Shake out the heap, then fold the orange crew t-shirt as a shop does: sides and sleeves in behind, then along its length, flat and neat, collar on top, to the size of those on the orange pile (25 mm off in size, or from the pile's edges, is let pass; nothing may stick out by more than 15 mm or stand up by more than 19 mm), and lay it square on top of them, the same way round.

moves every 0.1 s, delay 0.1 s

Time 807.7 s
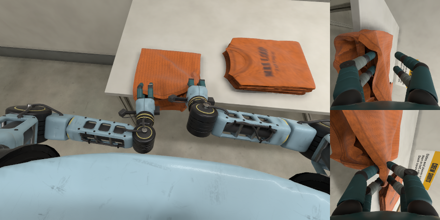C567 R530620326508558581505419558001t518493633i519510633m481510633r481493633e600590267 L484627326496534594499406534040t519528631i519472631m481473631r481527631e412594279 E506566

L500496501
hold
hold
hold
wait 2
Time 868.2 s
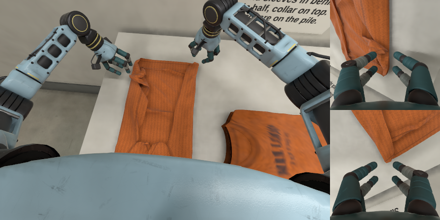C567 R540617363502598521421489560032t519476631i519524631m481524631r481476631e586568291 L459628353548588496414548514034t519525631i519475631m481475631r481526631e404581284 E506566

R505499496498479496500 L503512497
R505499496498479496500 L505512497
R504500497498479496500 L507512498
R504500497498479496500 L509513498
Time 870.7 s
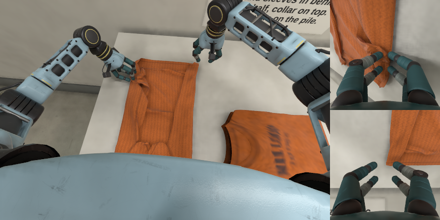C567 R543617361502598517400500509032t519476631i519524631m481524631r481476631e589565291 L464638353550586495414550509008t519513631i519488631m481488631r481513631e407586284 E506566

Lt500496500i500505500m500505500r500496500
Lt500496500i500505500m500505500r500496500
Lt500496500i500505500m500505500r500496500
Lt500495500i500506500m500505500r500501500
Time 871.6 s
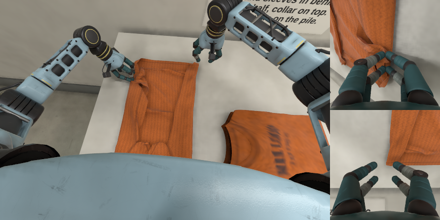C567 R543617361502598517400500509032t519476631i519524631m481524631r481476631e589565291 L464638353550586495414550509000t519508632i519494632m481496631r481508631e407586284 E506566

hold
hold
Lt500478487m500530479
hold
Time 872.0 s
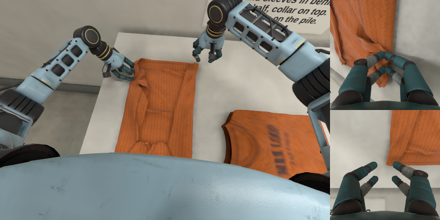C567 R543617362502598517400500509032t519476631i519524631m481524631r481476631e589565291 L464638353550586495414550508000t518506631i519493633m481497631r481507631e407586284 E506566

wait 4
L501499498
hold
hold
hold
L501496500500497502500
L503492501499494504500
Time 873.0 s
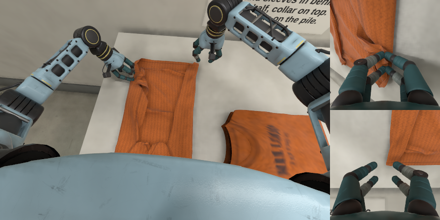C567 R543617361502598517400500509032t519476631i519524631m481524631r481476631e589565291 L464638352550587495414550509000t518505631i519493633m481497631r481507631e407586284 E506566

L505486502499490506500
L507482503499486508500
L508480503499484510500
L509481504498483510500
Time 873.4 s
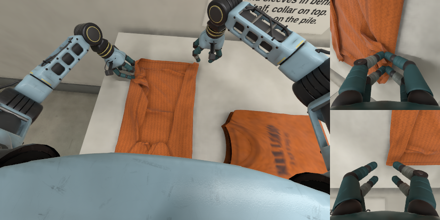C567 R543617361502599517400500509032t519476631i519524631m481524631r481476631e589565291 L465635353545589499411545500000t518505631i519493633m481497631r481507631e407585285 E506566

L509483505498483510500
L510486505498483510500
L510490506499483510500
L511494506498483509500
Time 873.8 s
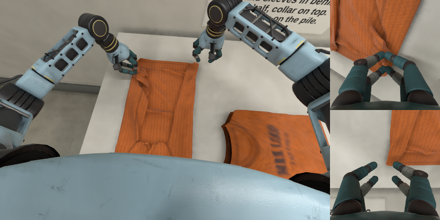C567 R543617361502598517400500509032t519476631i519524631m481524631r481476631e589565291 L467629355534594505408534481000t519505631i519493633m481497631r481507631e409583287 E506566

L511496507498482507500
L511498507498482505500
L512499508498481504500
L512499508498481504500
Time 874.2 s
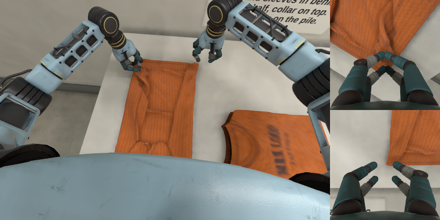C567 R543617361502598517400500509032t519476631i519524631m481524631r481476631e589565291 L471628358524597508411525462000t519505630i519493633m481497631r481507631e413583291 E506566

L513500509498481504500
L513500510498481504500
L513500510498481504500
L514499510498481504500
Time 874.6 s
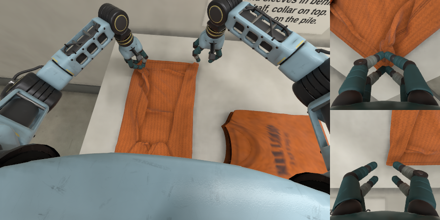C567 R543617361502598517400500509032t519476631i519524631m481524631r481476631e589565291 L474628361518598509421520443000t519505630i519493633m481497631r481507631e420583294 E506566

L514500510498481504500
L513500510498481505500
L513500510498481505500
L512500510499481504500
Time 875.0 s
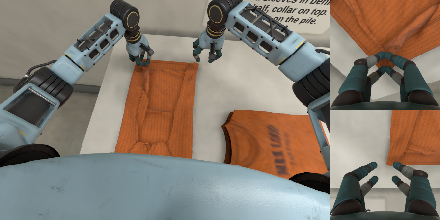C567 R543617361502598517400500509032t519476631i519524631m481524631r481476631e589565291 L479628365511599509434514426000t519505630i519493633m481497631r481507631e427582298 E506566

L512501509500480503500
L511503509501480502500
L510505508501480501500
L509507508502480500500
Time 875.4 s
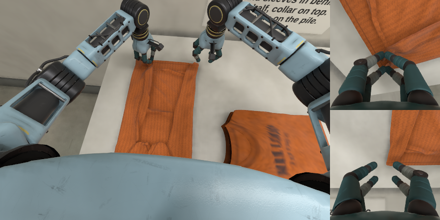C567 R543617361502598517400500509032t519476631i519524631m481524631r481476631e589565291 L482629369505599510452511413000t519505630i519493633m481497631r481507631e435580301 E506566

L509509508502481499500
L509511508502481499500
L507510506502484499500
L505508505502487499500
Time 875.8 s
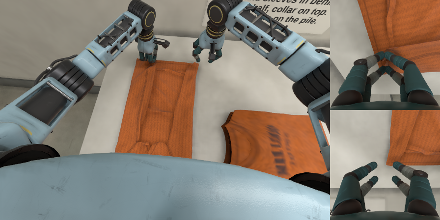C567 R543617361502598517400500509032t519476631i519524631m481524631r481476631e589565291 L485632372502599512472512405000t519505630i519493633m481497631r481507631e441580302 E506566

L503505502502492500500
hold
hold
hold
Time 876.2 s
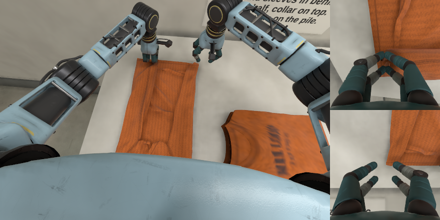C567 R543617361502598517400500509032t519476631i519524631m481524631r481476631e589565291 L487635373501599513484513402000t519505630i519493633m481497631r481507631e444580302 E506566

hold
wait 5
L501503501500498499500
L502507502500496499500
L503510503500495499500
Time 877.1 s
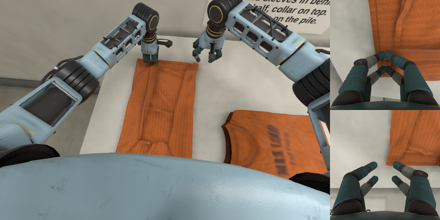C567 R543617361502598517400500509032t519476631i519524631m481524631r481476631e589565291 L487635374501599514485514402000t519505630i519493633m481497631r481507631e444580302 E506566

L503510502500495499500
L501507501501496499500
hold
L500501499
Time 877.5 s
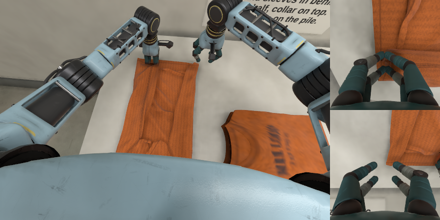C567 R543617361502598517400500509032t519476631i519524631m481524631r481476631e588565291 L488638375502599514490514401000t519505630i519493633m481497631r481507631e446580302 E506566

hold
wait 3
L500500501t499483490i500531479m500526482r500473483
L500500504501500500500t499497496i500513491m500509493r500490493
L500500506502500500500t499513500i500491497m500487499r500510499
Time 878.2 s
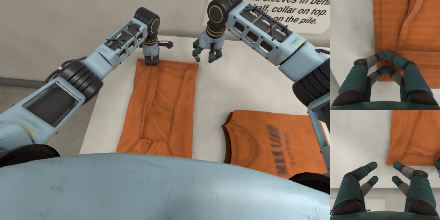C567 R543617361502598517400500509032t519476631i519524631m481524631r481476631e589565291 L488639375502599514491514401000t519505630i519493633m481497631r481507631e446580302 E506566

L500500506503500500500t499518501i500483499m500480500r500517501
L500500506503500500500t500519502i500481500m500481501
L500500506503500500500t500510501i500487501r500511501
L500499507503500500500t500503500i500495500
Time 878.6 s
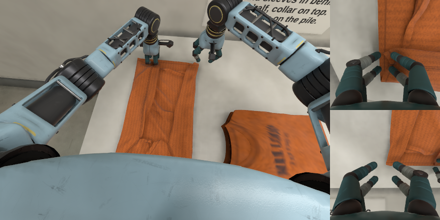C567 R543617361502598517400500509032t519476631i519524631m481524631r481476631e588565291 L488639377502599517491517402025t518522631i519481631m481481631r481519631e448579302 E506566

L501499507504500500500t500499500
L501499507
L501499506504500500500
L500499506
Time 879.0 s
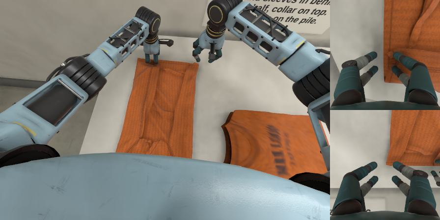C567 R543617361502598517400500509032t519476631i519524631m481524631r481476631e589565291 L488639380502598520491520402033t518525631i519476631m481476631r481524631e449578303 E506566

L500499506504500499500
R498501500500501499500 L500497507
R496503501499503499500 L500493507503500499500
R493506503499505499500 L499486506503501500500
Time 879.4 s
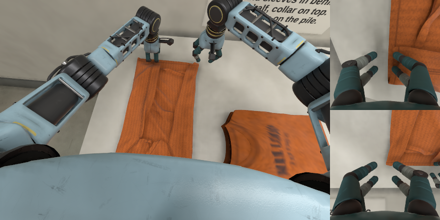C567 R543617361502598517400500510032t519476631i519524631m481524631r481476631e588565291 L489639383502597523491523403032t518524631i519476631m481476631r481524631e450577303 E506566

R491509505499508499500 L498478504504504501500
R488511506498509498500 L495471499503509502500
R486512506498510498500 L491466493502513504500e477498503
R485513506498510497500 L486464486501517505500e469499501
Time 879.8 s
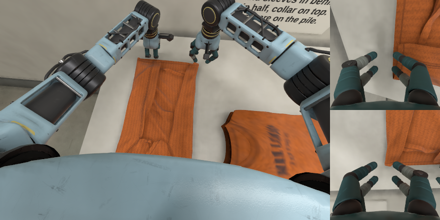C567 R540620363505599515401502517032t519476631i519524631m481524631r481476631e583566293 L488633385502596527487527405032t518524631i519476631m481476631r481524631e448576304 E506566

R486513507498510497500 L481465479500519506500
R487513507498510497500 L477469471499520506500
R487512506498510498500 L475474467498520506500
R488511505499510498500 L476481464496521506500
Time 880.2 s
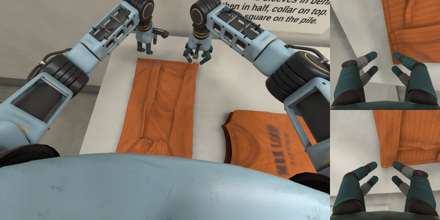C567 R536625366509599511404506528032t519476631i519524631m481524631r481476631e573566295 L483621380502596528466527410032t518524631i519476631m481476631r481524631e436577303 E506566

R490510505499508498500 L479486464494520506500
R492508504500507498500 L484492467494518505500
R494505503500505499500 L489495473495514504500
L493498482496509503500
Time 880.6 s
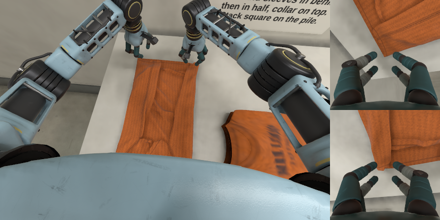C567 R532629368513599508408509538032t519476631i519524631m481524631r481476631e563565297 L476616368502597524445521419032t518524631i519476631m481476631r481524631e425578299 E506566

R499501499 L497499490
hold
R501500498
L501499499500500500500
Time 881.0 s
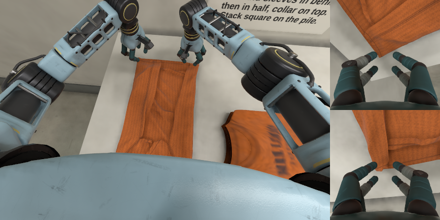C567 R531629369513599507409509540032t519476631i519524631m481524631r481476631e560565297 L474616364501598520438517423032t518524631i519476631m481476631r481524631e422578298 E506566

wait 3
R501499498
hold
hold
R501506497500500502500
R502513497500500504500
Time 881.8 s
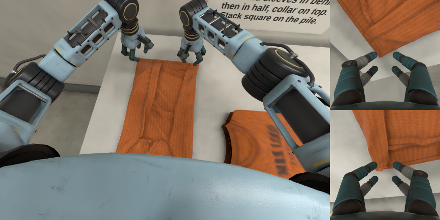C567 R531629368513599508409509540032t519476631i519524631m481524631r481476631e560565297 L474616364501598520438517423032t518524631i519476631m481476631r481524631e422578298 E506566

R502521497
R501524497
R501522497
R500518498
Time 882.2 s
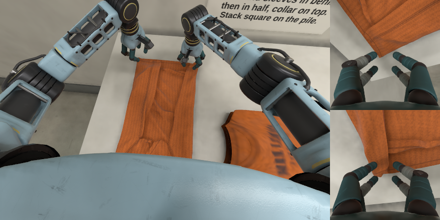C567 R531636368510599507409506540032t519476631i519524631m481524631r481476631e560567296 L474616364501598520438517423032t518524631i519476631m481476631r481524631e422578298 E506566

R500512498
R500508498
R501503498
hold
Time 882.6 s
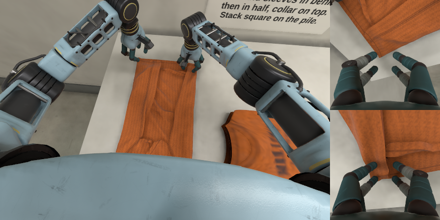C567 R531641368510599507409506540032t519476631i519524631m481524631r481476631e557569295 L474616364501598520438517423032t518524631i519476631m481476631r481524631e422578298 E506566

hold
R501499498t500505500i500495500m500495500r500505500
R501499498501500500500
Rt500505500i500495500m500495500r500505500
Rt500505500i500495500m500495500r500505500
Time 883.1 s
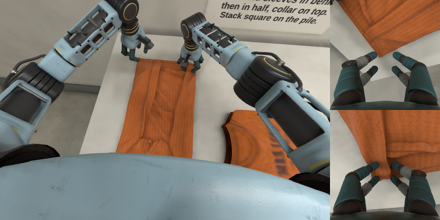C567 R532641368510599508409506540024t519480631i519521631m481520631r481480631e557569295 L474616364501598520438517423032t518524631i519476631m481476631r481524631e422578298 E506566

Rt500505500i500495500m500495500r500505500
Rt500505500i500495500m500495500r500505500
Rt500505500i500495500m500495500r500505500
Rt500505500i500495500m500495500r500505500
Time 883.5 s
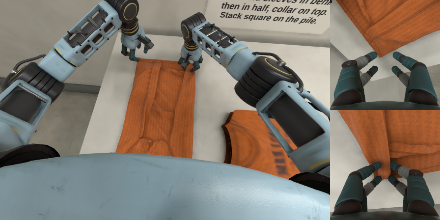C567 R531641368510599508409506540014t519486631i519516631m481515631r481485631e558569295 L474616364501598520438517423032t518524631i519476631m481476631r481524631e422578298 E506566

Rt500505500i500495500m500495500r500505500
Rt500506500i500494500m500495500r500505500
Rt500506500i500494500m500495500r500505500
Rt500506500i500494500m500495500r500505500
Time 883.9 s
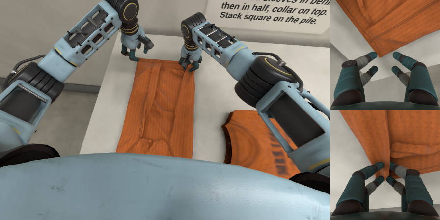C567 R532641368510599508409506540003t519491632i519510632m481509631r481491631e558569295 L474616364501598520438517423032t518524631i519476631m481476631r481524631e422578298 E506566

Rt500507499i500493499m500495500r500505500
Rt500502499i500492499m500494500r500506500
Ri500496498m500493499r500507499
Rt500505498i500494498m500495498r500505498
Rt500514494i500483491m500483491r500516491
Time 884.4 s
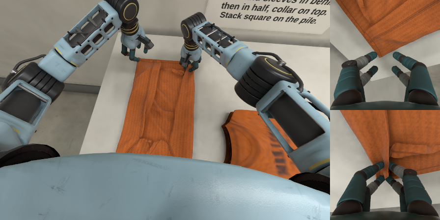C567 R532641368510599508409506540001t519491632i519509633m481508633r481492633e557569295 L474616364501598520438517423032t518524631i519476631m481476631r481524631e422578298 E506566

Rt500521489i500472484m500473483r500527483
Rt500525485i500466477m500466476r500534476
Rm500467477r500534477
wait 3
R500497499500499501500
R500494499500498501500
R499490499501497502500
R498487498501496503500
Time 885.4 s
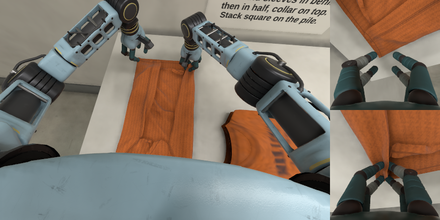C567 R531640368509599508408505539000t519493632i519508632m481507632r481492633e558569295 L474616364501598520438517423032t518524631i519476631m481476631r481524631e422578298 E506566

R496486499501496503500
R495486499501495503500
R493487500501495503500
R492489500501495503500
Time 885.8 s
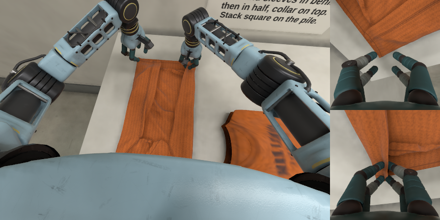C567 R530636369506599509406502535000t519493632i519508632m481507632r481492633e561569296 L474616364501598520438517423032t518524631i519476631m481476631r481524631e422578298 E506566

R490490500501495503500
R489492500502495502500
R489493500502495502500
R491495500
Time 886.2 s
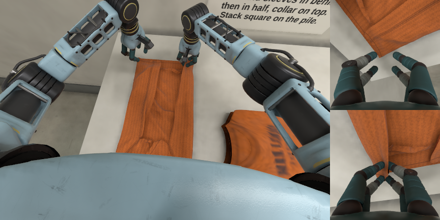C567 R527633369502599511404499529000t519493632i519508632m481507632r481492632e562568296 L474616364501598520438517423032t518524631i519476631m481476631r481524631e422578298 E506566

hold
hold
R499499499500499500500
hold
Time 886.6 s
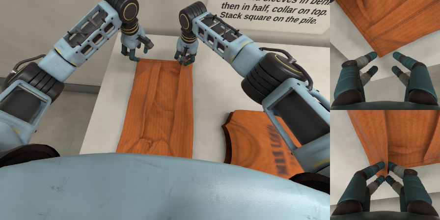C567 R524632370501599512404498527000t519493632i519508632m481507632r481492632e561568296 L474616364501598520438517423032t518524631i519476631m481476631r481524631e422578298 E506566

hold
hold
hold
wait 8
R501499498
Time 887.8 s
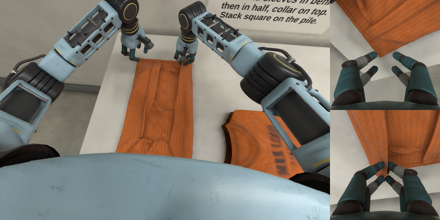C567 R524632370501599512403498526000t519493632i519508632m481507632r481492632e560567296 L474616364501598520438517423032t518524631i519476631m481476631r481524631e422578298 E506566

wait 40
R498499499501499500500
R496500499501498500500
R492500500501496499500
R489501501501494499500
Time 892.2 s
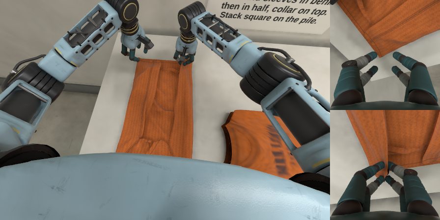C567 R523632370501599513403498525000t519493632i519508632m481507632r481492632e560567296 L474616364501598520438517423032t518524631i519476631m481476631r481524631e422578298 E506566

R487501502501493498500
R487502502502493497500
R487504502502493496500
R488505501502493495500
